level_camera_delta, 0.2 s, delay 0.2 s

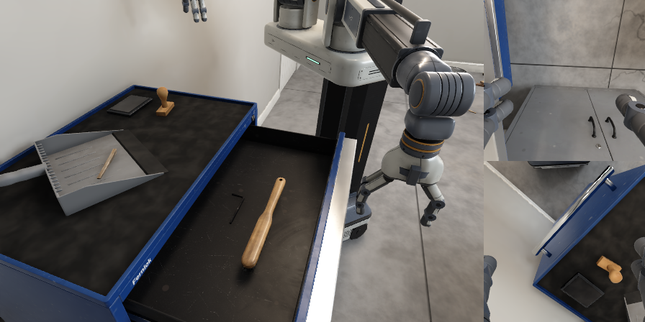R -152 183 1011, 0 100 0, 41 0 -91, 126, tips 0 -75 146, 12 74 147, -12 74 147. L 286 438 421, -1 100 0, 93 1 -36, 99, tips 0 59 146, 12 -58 147, -12 -58 147. Camera 534, -1 59 80, 100 2 0

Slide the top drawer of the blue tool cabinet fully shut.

R500500500 L500544500500500499501t500500500i500500500m500500500
